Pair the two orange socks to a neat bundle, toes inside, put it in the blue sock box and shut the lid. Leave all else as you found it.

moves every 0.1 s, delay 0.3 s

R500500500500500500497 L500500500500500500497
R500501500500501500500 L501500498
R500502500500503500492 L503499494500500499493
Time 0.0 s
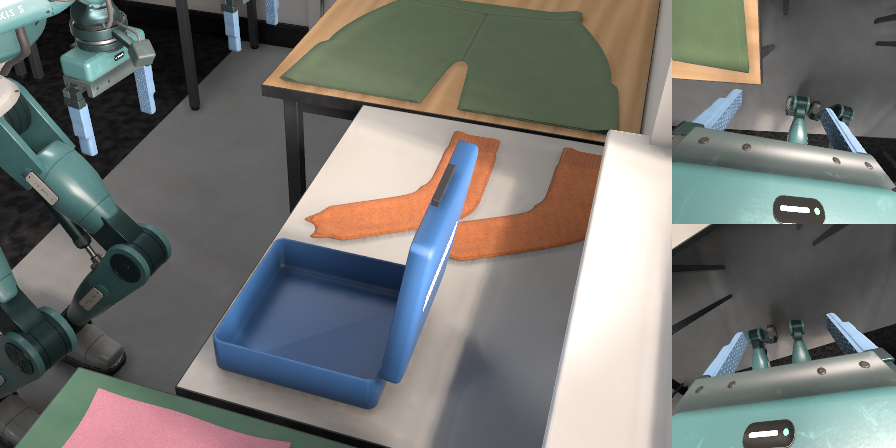C538 R423652494500600501451501413110e358608459 L461666596500600500451501413110e439622668

R501504501500507500500 L507498487499501499500
R501506502500511500491 L510498479499501498490
R501508502500514500500 L513498473499501498500
R501509502500516500490 L515497468498501497489
R502509502500517500500 L516496467498501497500
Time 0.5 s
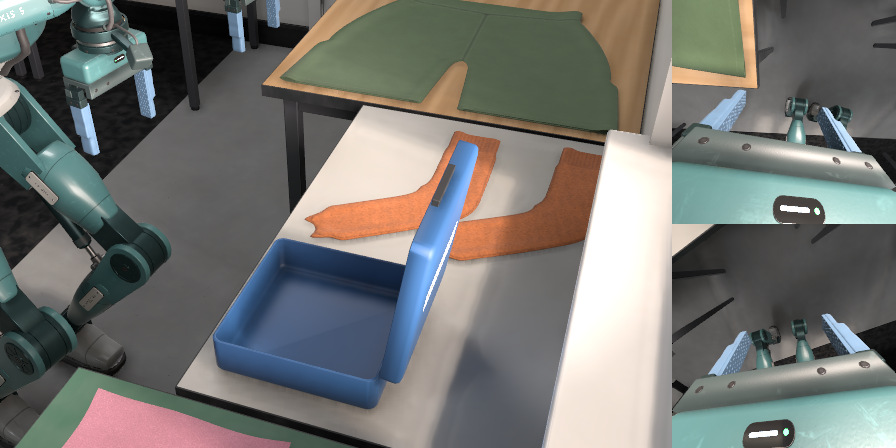C538 R423654494500600501440501420090e358608459 L464666589503600499450501413090e442621663

R502509503500518500489 L517496467498501497490
R501510503500518500500 L517496466498502497500
R501510502500518500489 L516496466498502497490e509493470
R502510502500518500500 L516496466498502496500e507492471
R502510503500518500490 L517496466498501496489
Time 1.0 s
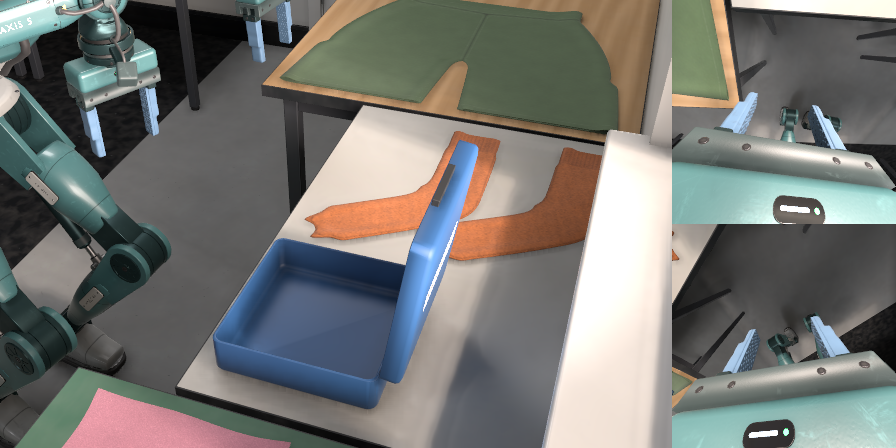C538 R424658495500600500420500440071e359610459 L472664573507600496448500414072e449619648

R501509503500517500500e501499501 L517496466498501497500
R501509502500517500490e501498501 L517496466497502497489
R501509502500518500500 L516496467497502497500
R501510503500518500491 L516496467498501497492
R502509502500516500500 L515496468498501497500
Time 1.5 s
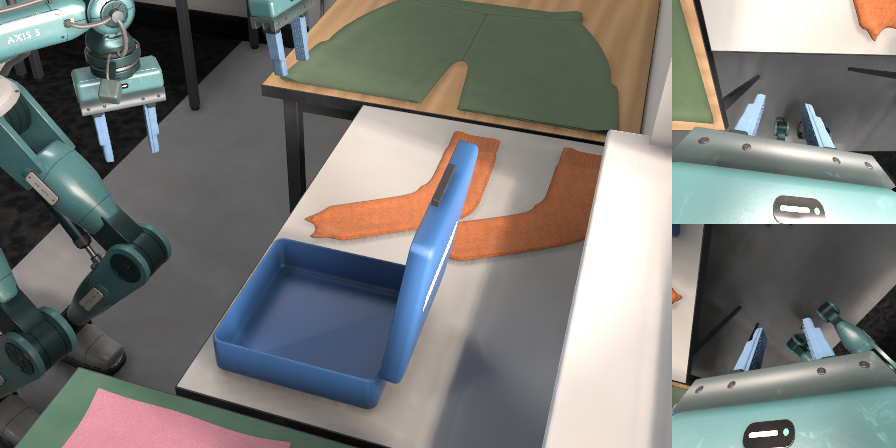C538 R425663497500600500405500470043e360610460 L481662555512599492446500416043e452616631

R502508502500514500500 L514497471498501497497
R501506502500512500500 L511497478498501497500
R500504501500508500500 L507498485
R500502501500504500500 L504498492
R500501500500501500497
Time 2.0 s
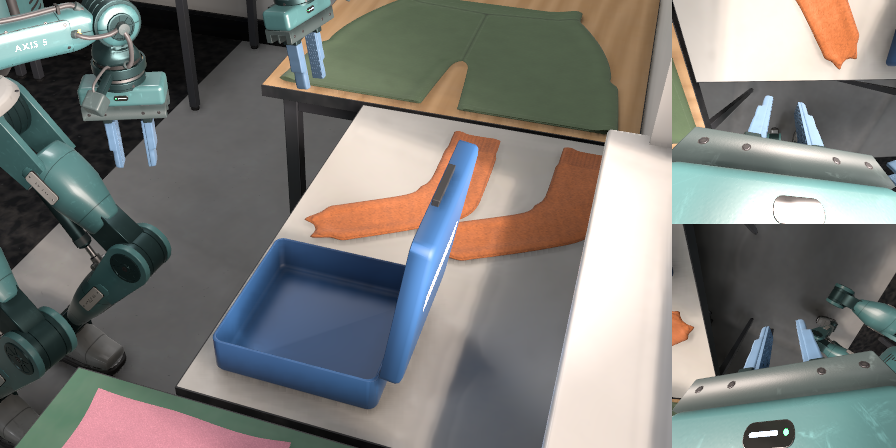C538 R426668498500600500400500499034e361611460 L488661539516598489444500417032e452616615

R500500500500500500497
hold
hold
hold
B501500500
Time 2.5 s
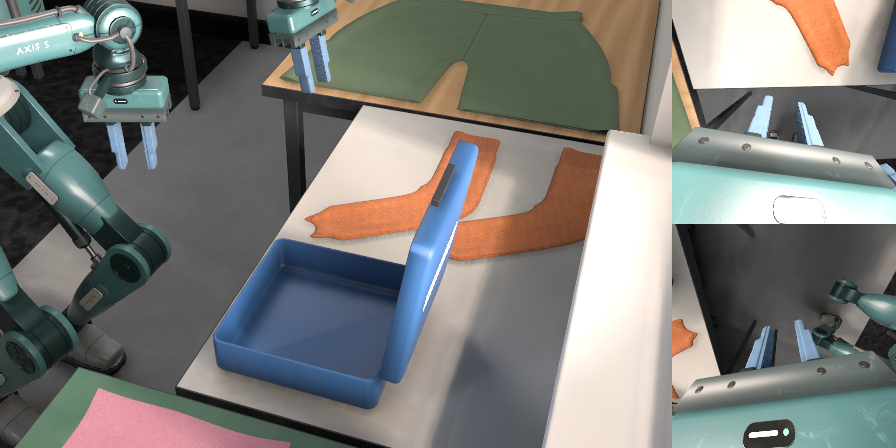C538 R426668498500600500400500502031e361611460 L489660537517598488444500417032e452616613

B506501502
B514501505
B525502508
B535503510
B544505513
B551506515
B557506517
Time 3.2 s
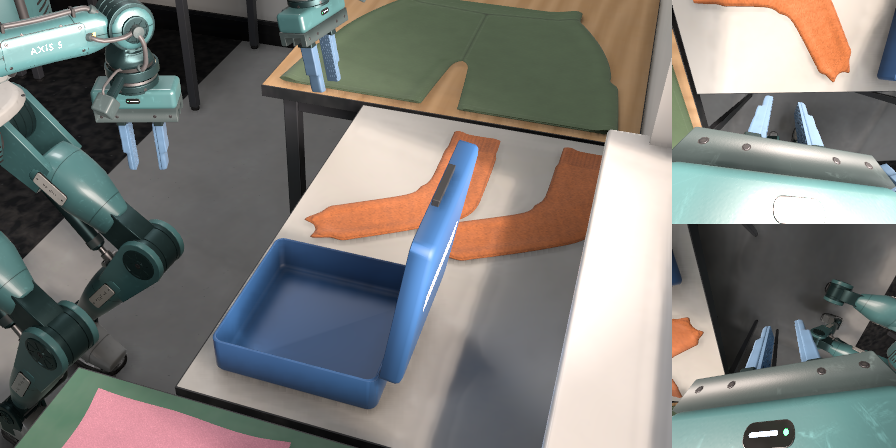C538 R434668496500600500400500501031e373611457 L496660536517598489445500416032e460616611

B561506518
B565507520
B568508521
B568508521
B567507520
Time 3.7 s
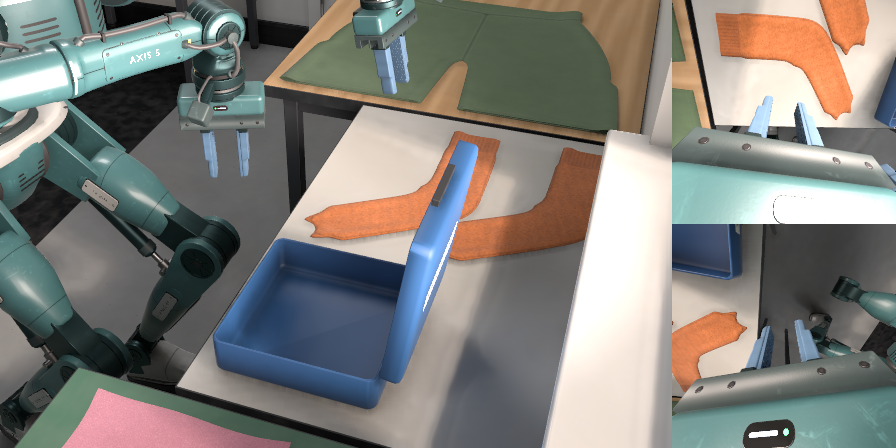C538 R470668491500600500400500494031e410611447 L530660535518598490451500413032e487616607

B565507520
B562507519
B556506517
B549505515
B541504513
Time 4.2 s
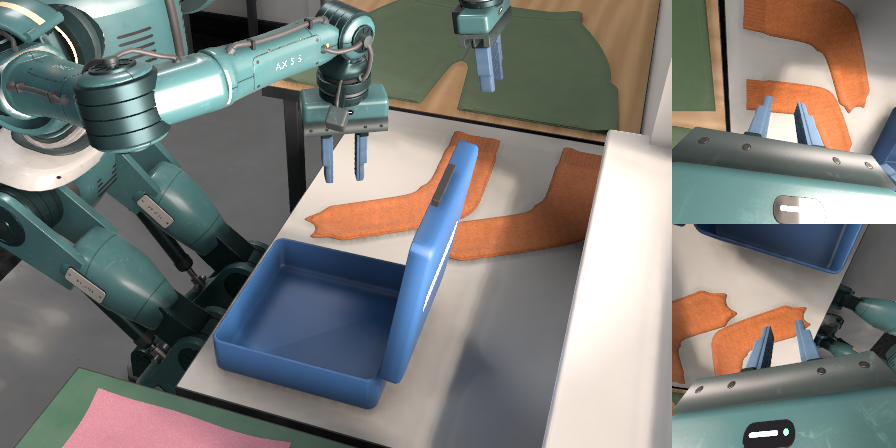C538 R507668488500600500401500487031e453611440 L563660536519598491457500410032e518616605

B533504510
B524503507
B515501504
hold
hold
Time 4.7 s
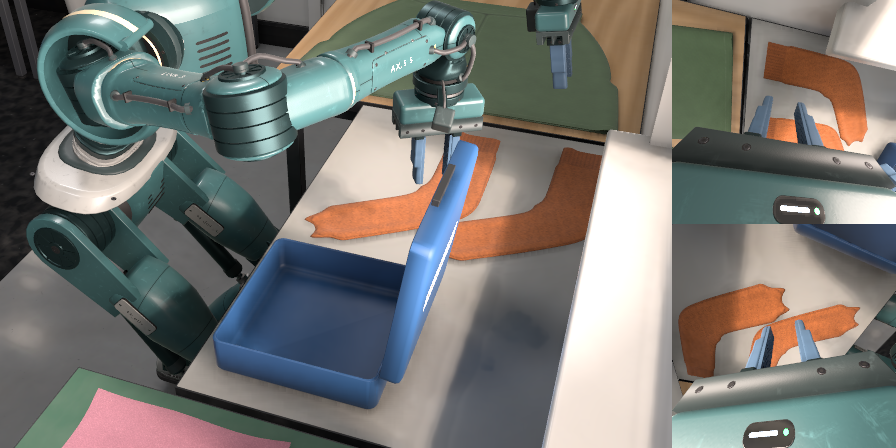C538 R533669487500600500402500482031e479611437 L587660539519598492462500408032e536616605

hold
hold
hold
hold
L502505500
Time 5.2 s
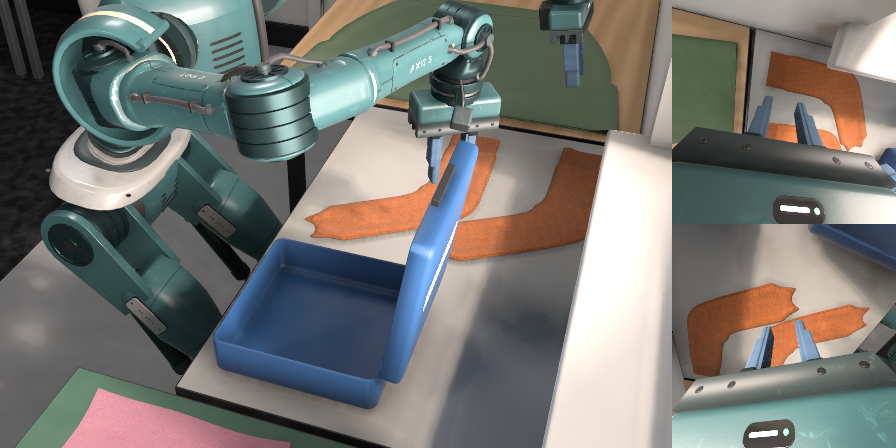C538 R535668487500600500402500481031e480611437 L589660539519598492462500407032e537616605

R500501500 L504511499
R501505500 L507521498
R502512500 L511530498
R504522499 L514539498
R506532499500499500500 L515543498500499500500
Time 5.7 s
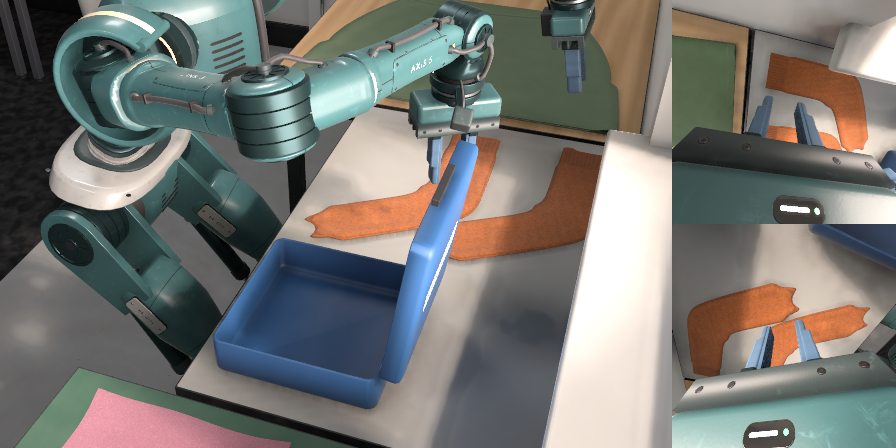C538 R535670487500600500402500481031e480612437 L591667538519598492462500407032e537618604

R506540499 L514545498
R506543499 L511543498e501518490
R504538499 L506538498
R501531500 L502530500
R500523500e502509501 L500522500
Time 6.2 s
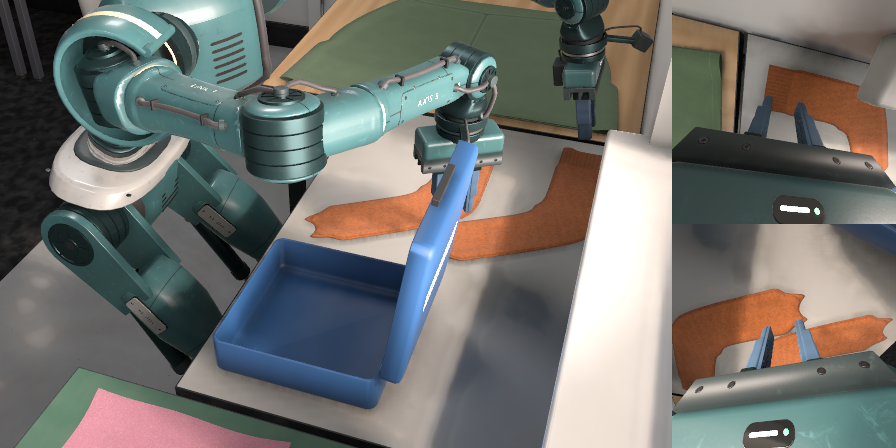C538 R538687487499600500402499481031e483621437 L598688537519598492463500407032e538630599

R500515500e501503501 L500513500
R500507500e500501500 L500506500
hold
L500502500
hold
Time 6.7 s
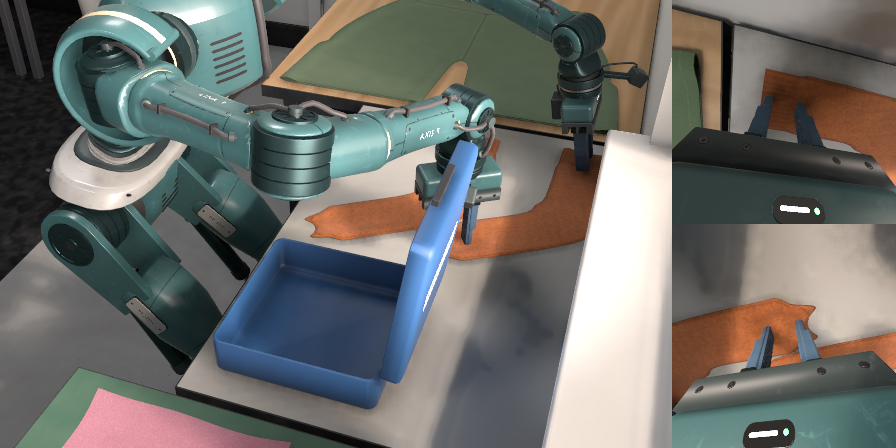C538 R538697487500600500402500481031e484625438 L598698537519598492463500407032e538635598

R500504500500500500490 L500502499500500500490
R502503500500500500490 L499502497500500500490
R504502501500500501490 L498501495500500500490
R506502501 L498501494500500500490
R506502501 L498502494500500500490
R506502501500500500490 L498502494500500500491
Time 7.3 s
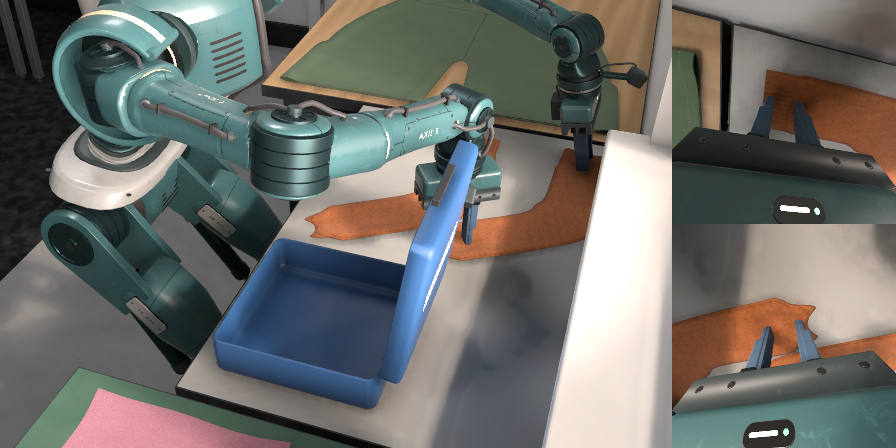C538 R539697487501600500402501480031e485625439 L598698536520598492463500407022e538634597

R505502501500500500490 L498501495500500501494
R503502501500500500490 L498502496
R501502500500500500494 L499502498
R500502500500500501495 L500501499500500500500
hold
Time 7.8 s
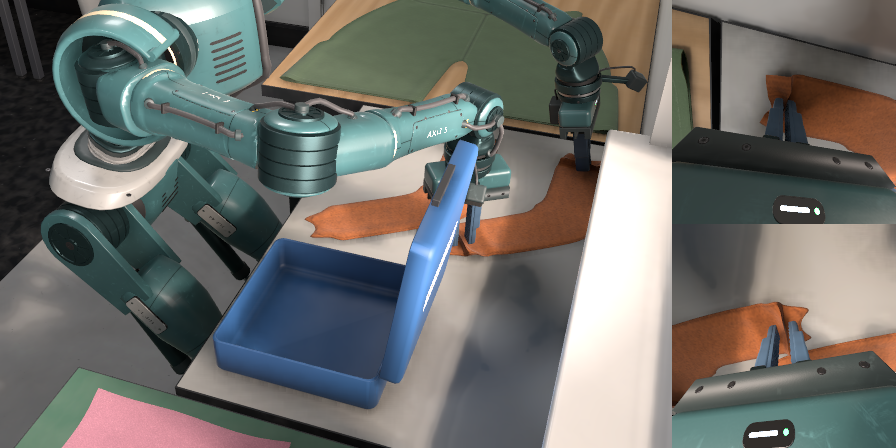C538 R542697487501600500402501481009e487625440 L597698534519598492463500407005e538635595

hold
R500502500500500500500
R500502500500500500490
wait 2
R497497500 L498497500
R495491501 L495490501
R490480502 L489480503
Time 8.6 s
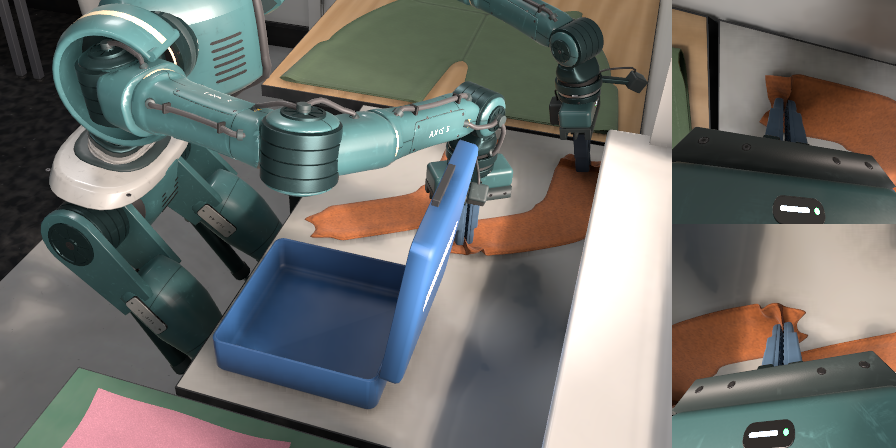C538 R542697488500600500402500480003e487625441 L596698533519598493463500407005e538635595

R483472504 L483472506
R473471507500499500500 L473472509500499500500e499481526
R464476510 L463477513501499501500
R457486511500499501500e486487489 L456487515502499504500
R454495512500499501500e487490490 L453495517502499507500
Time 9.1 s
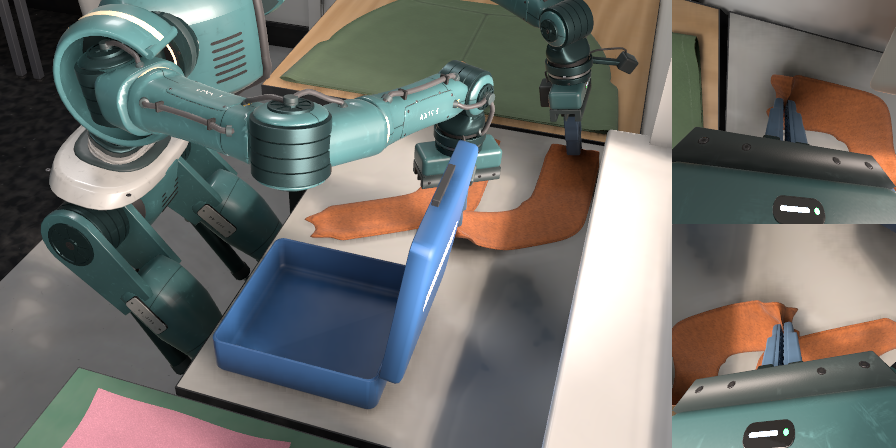C538 R535686490501600500402501480003e483620437 L589687536520598492463500407005e538628604

R453502512 L453503517503499509500
R454506511500499500500 L456508517504499509500
R460512509 L462514515503499509500
R467518508500499501500 L469519513502499508500
R476522507 L477523509502499506500
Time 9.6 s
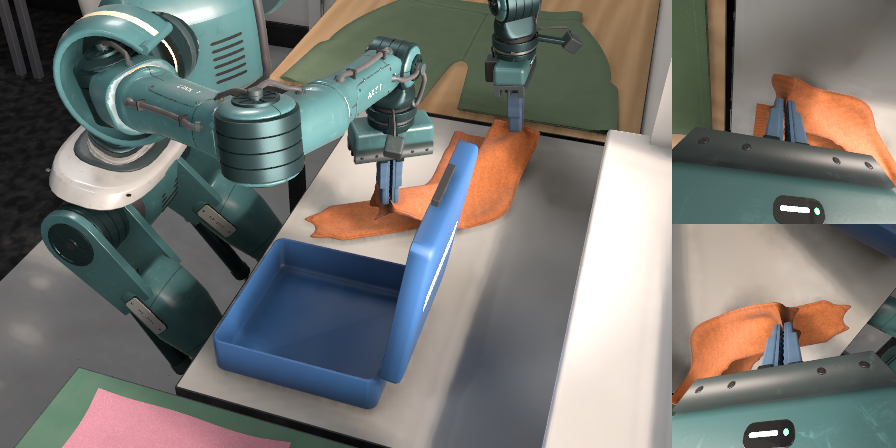C538 R510684496501600500402501478003e476616431 L565685544509600497465500406005e536626618

R485522505 L484523504502499504500e500508501
R494519502 L491519500e501505498
R500514501500500499519 L496514498500500501507
R500507499501500497500 L500508501
R496502499501500495527 L502505505500500500515
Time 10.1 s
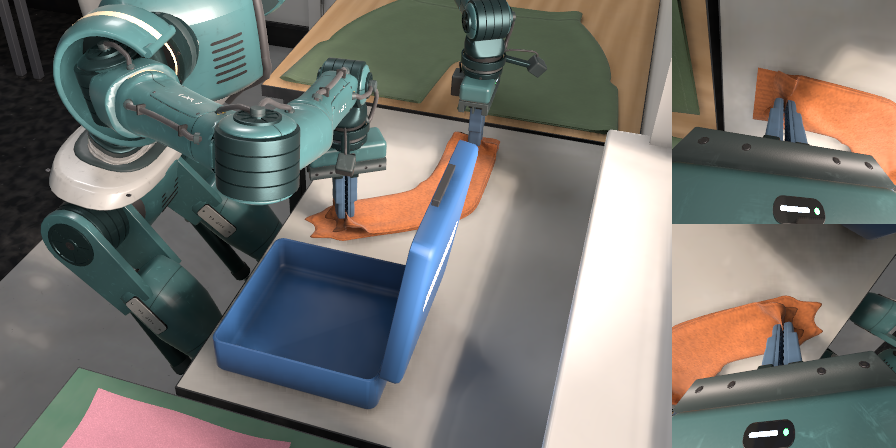C538 R499694499500600500403500477003e476621431 L553695548500600500467500406005e535630621

R493500499501500496500 L502502507
R492500498501500499524 L502502507500501500516
R492501497500500500500e496497498 L503502507
R492502498500500500514 L503502507500500500513
R492504498 L502502507
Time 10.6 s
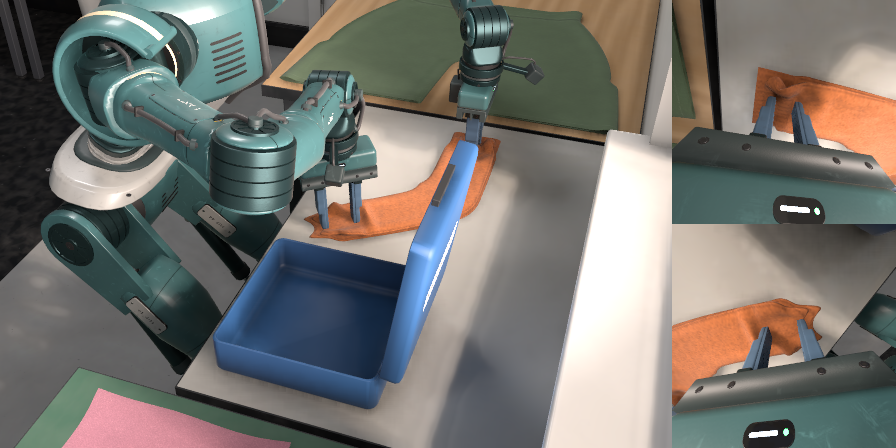C538 R496696499505600501403505477050e474623429 L554697551500600500466500406036e535631623

R492506498 L502501505
L502502504
L501502502
hold
hold
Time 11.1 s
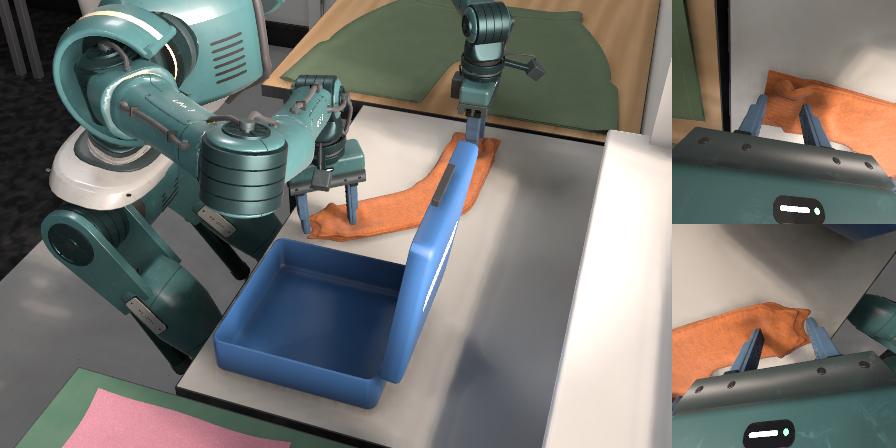C538 R493697498506600501403506477059e472622427 L555697553500600499466499406046e534632625

hold
R502503500500500500478 L501495502
R506502501500500500463 L501487503501500500505
R509502502 L503474507
R509502502500500500460 L505465513500500500507
R509502502 L507464521e492483517
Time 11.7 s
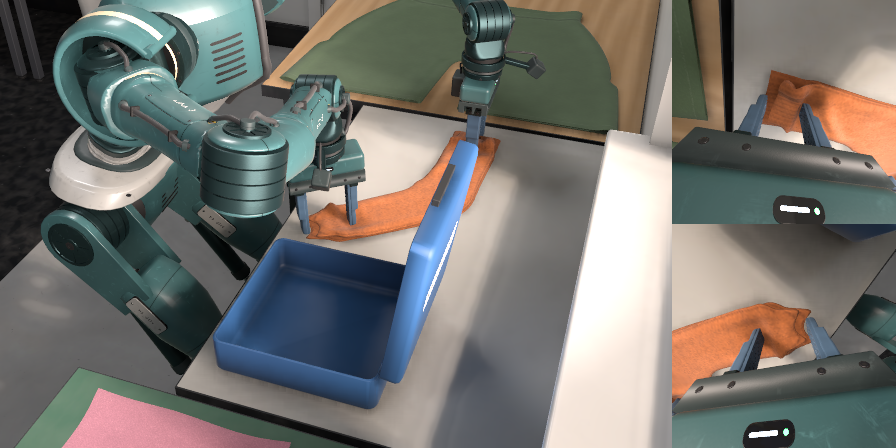C538 R494697498505600501403505477059e473622428 L555695554500600500466500406047e534631626

R509501503500500500460 L509469526e490485520
R509501503500500501490 L507478521
R508501502500500501490 L505487513
R505501501500500500490 L502494506
R502501500500500500490
